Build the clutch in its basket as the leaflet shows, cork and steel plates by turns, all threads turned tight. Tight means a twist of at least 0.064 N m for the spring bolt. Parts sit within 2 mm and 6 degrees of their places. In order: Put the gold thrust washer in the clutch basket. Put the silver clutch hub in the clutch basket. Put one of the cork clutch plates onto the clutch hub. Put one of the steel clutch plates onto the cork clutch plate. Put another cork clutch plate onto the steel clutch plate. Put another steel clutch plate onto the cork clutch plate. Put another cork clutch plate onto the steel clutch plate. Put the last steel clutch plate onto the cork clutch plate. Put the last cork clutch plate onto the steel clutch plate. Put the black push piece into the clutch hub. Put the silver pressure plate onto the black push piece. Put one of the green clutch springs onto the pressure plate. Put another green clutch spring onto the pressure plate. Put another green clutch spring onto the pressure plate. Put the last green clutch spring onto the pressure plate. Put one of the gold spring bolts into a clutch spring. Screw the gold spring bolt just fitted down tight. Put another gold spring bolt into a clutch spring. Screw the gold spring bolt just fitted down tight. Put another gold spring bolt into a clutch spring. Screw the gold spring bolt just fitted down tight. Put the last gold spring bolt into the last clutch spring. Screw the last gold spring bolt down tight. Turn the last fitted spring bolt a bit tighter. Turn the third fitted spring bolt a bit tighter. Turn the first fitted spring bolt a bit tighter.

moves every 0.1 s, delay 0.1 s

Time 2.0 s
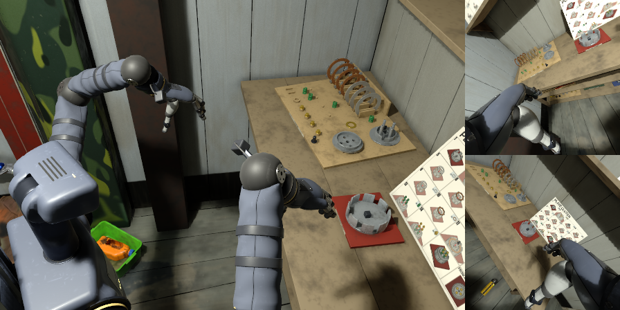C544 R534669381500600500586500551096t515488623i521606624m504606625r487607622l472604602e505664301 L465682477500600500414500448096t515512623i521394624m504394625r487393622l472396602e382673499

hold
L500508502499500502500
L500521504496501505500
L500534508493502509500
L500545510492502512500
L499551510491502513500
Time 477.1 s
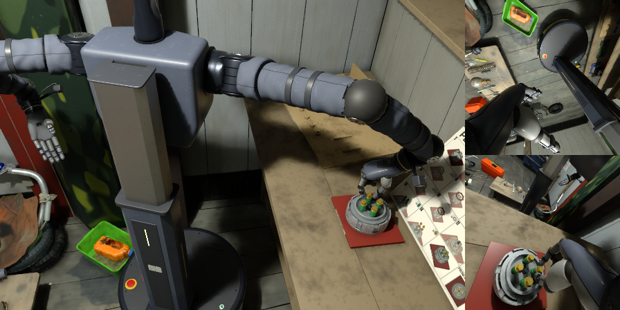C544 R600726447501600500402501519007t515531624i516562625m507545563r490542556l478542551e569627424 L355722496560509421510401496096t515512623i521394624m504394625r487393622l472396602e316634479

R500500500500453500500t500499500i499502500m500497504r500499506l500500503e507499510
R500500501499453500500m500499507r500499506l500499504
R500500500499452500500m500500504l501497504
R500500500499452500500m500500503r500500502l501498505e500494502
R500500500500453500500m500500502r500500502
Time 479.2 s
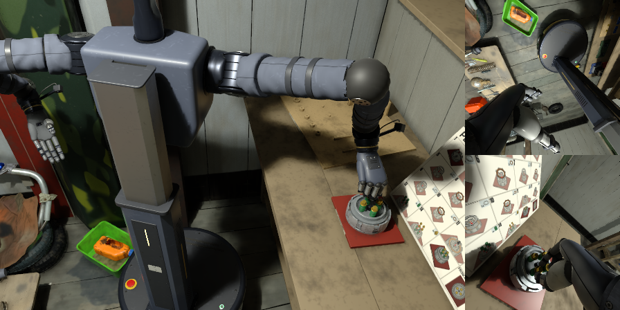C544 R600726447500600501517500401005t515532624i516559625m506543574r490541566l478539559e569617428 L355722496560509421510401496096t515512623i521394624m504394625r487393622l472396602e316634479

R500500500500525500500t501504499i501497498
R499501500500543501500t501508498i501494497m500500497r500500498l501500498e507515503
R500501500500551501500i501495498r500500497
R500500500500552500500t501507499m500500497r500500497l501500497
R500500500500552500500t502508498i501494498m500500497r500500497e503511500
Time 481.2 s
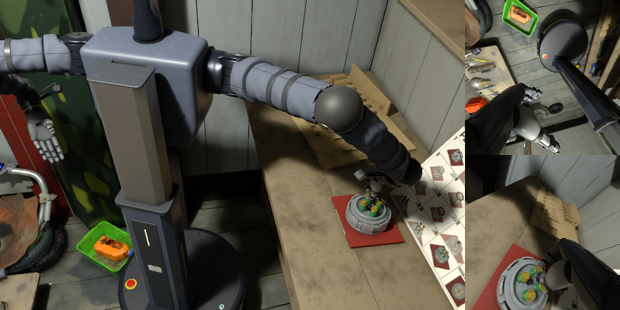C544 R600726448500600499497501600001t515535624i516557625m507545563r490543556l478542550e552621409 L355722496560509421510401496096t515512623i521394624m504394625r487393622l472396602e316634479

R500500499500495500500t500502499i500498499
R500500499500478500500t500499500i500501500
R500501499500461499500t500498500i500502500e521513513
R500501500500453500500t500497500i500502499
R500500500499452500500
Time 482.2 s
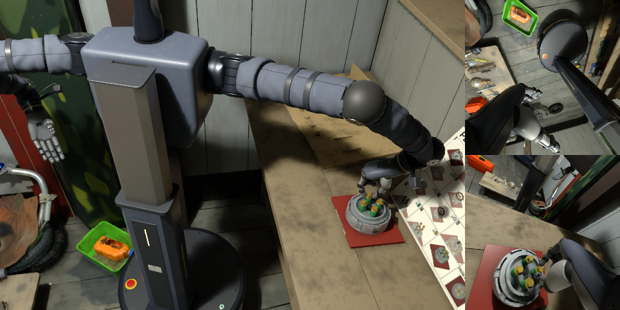C544 R600726447501600501404500528006t515532623i516562625m507545563r490543556l478542551e569627424 L355722496560509421510401496096t515512623i521394624m504394625r487393622l472396602e316634479

R500500501500452500500i500501500m500499507r500498506l501500504
R499500501500452500500i499501500r500500503l500500502e504497507
R500500500499453499500m500500503r500500502l500500502
R500500500499453499500m500500502r500500502
R500500500500452500500m500500502r500500502e498492500
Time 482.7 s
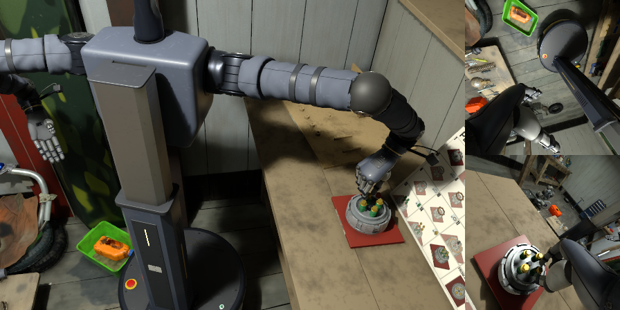C544 R600726447500600501420501440008t515530624i515564625m507543571r490540563l478540557e573625430 L355722496560509421510401496096t515512623i521394624m504394625r487393622l472396602e316634479

R500500500500452500500r500500502l500500501
R501500499500453499500m500500502r500500502
R500500499499453499500m499501502e492487494
R500499500500456500500l501500501
R500500501500473500500
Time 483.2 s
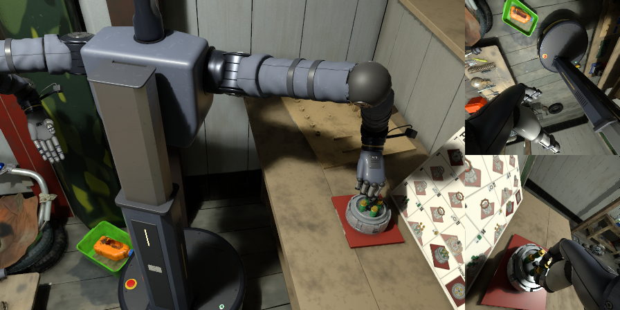C544 R600726447500600500500500400008t515530624i515564625m506543574r490540566l478540558e570619428 L355722496560509421510401496096t515512623i521394624m504394625r487393622l472396602e316634479

R500500500l501499501
hold
hold
R500500500500500500500
hold
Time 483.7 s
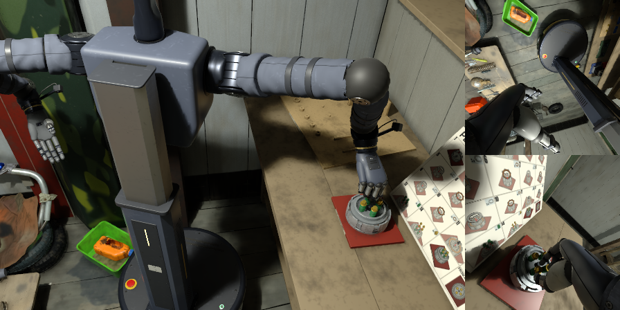C544 R600726447500600500524501403009t515530624i515564625m506544574r490540566l479539560e569616428 L355722496560509421510401496096t515512623i521394624m504394625r487393622l472396602e316634479

Rt500505500i501495500
R501500499
Rt500505500i501495500
R500500499500499500500t500500499i500495500
Rt500503499i500498499
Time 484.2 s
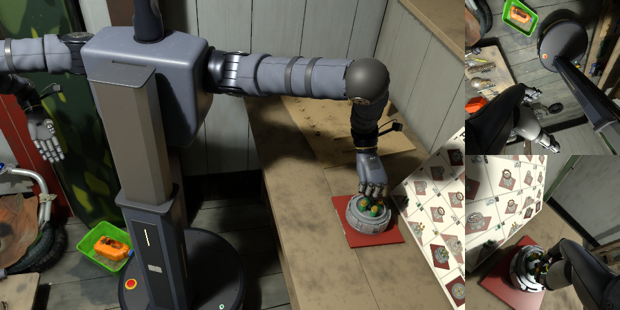C544 R600726447500600501524501403004t515533625i516559626m506544574r490540566l479539560e568616428 L355722496560509421510401496096t515512623i521394624m504394625r487393622l472396602e316634479

Rt501508498i501495498m500500499r500500499l500500499
R500500500500511500500t501510498i501494498m501500497r500500497l500500498
R500500500500531500500l500500497
R500501500500544500500t501510497i501494498m500500497r500500497e508516504
R500501500500548500500t502512497i501493498m500500497r500500497l501500498
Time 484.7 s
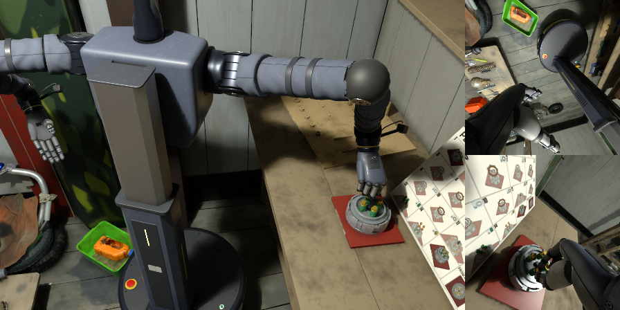C544 R600726447500600501494501400001t514534625i516557625m507544572r490540563l479539557e571620429 L355722496560509421510401496096t515512623i521394624m504394625r487393622l472396602e316634479

R500501500500549500500t503513496i501492497m500500497r500500497l501501498
R500501500500549500500t503513496i501491497m500500497r500500497l501501498e505512502
R500501499500549501500
R500500499501549501500m500500497r500501497l500500498
R500500500501548500500e498507494
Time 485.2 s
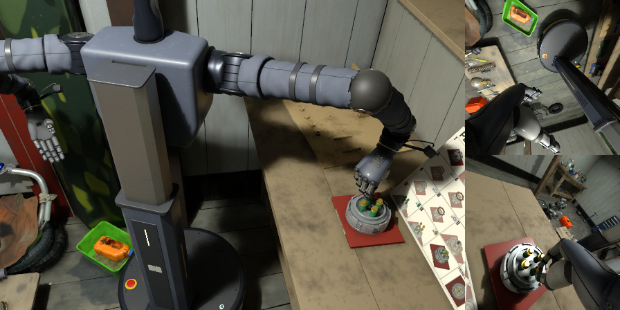C544 R600726447500600500416500446001t513535624i516557625m506544568r490540560l479540554e573625430 L355722496560509421510401497096t515512623i521394624m504394625r487393622l472396602e316634479

R500501500500548500500t504513496m500500497l500500498
R500501499500549500500
R501500499500549500500t504512496m500501497r499501499l500501499e488502483
R501500499500549499500
R500501499501549499500
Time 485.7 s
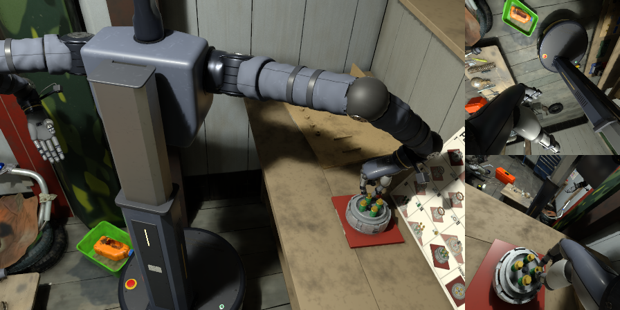C544 R600726448500600499403500526001t514535624i516557625m507545564r490541557l479540552e570627425 L355722496560509421510401497096t515512623i521394624m504394625r487393622l472396602e316634479

R500500499501548500500i502489496r500501499l500501499
R500500499500548500500e475494476
R500501499500549500500
R500500498500549499500
R500500498500538499500
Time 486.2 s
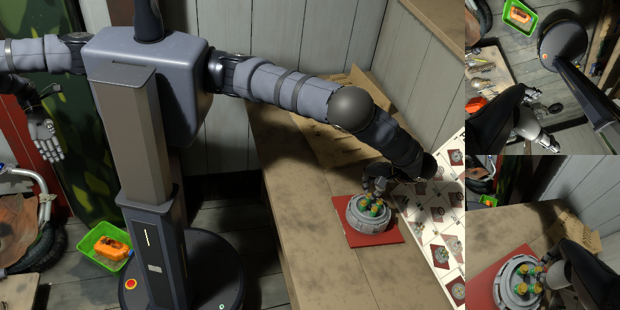C544 R600726448500600500472500596001t515535624i517557625m507545562r490542556l478542551e555622411 L355722496560509421510401496096t515512623i521394624m504394625r487393622l472396602e316634479

R500500499500518499500
hold
hold
R500500499500500500500
Rt501506498i500495498
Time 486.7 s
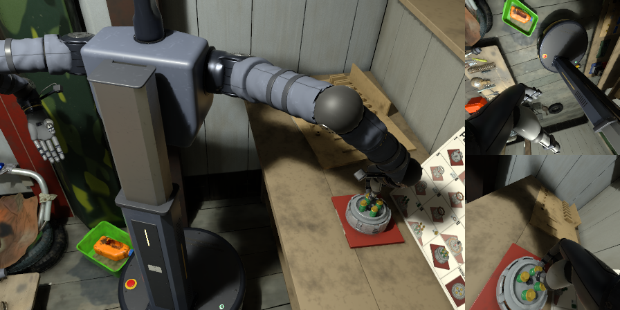C544 R600726448500600500497500600001t515535624i517557625m507545562r490542556l478542551e552621409 L355722496560509421510401496096t515512623i521394624m504394625r487393622l472396602e316634479

R500500499500499500500t499500500i500499500
R500500499500487500500t500498500i500501500
R500501500499468500500t500497500i500502500e517511510
R500501500499456500500t500496500i500503499
R500501500500453500500
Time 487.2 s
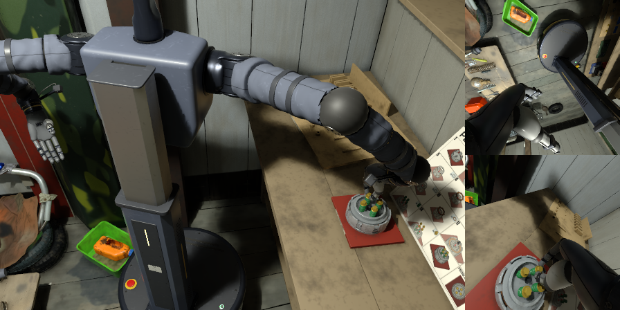C544 R600726447501600500456501590006t514532624i516561625m507545562r490542556l478542551e558624413 L355722496560509421510401496096t515512623i521394624m504394625r487393622l472396602e316634479

R500500500500452500500
R500500500499452500500
R499500500499452500500m500500502r500499502l500499501e520504522
R500500501499452501500i499501500m500497504r500497503l501497503
R500500501499453501500t501499500m500499505r500499506l500499504
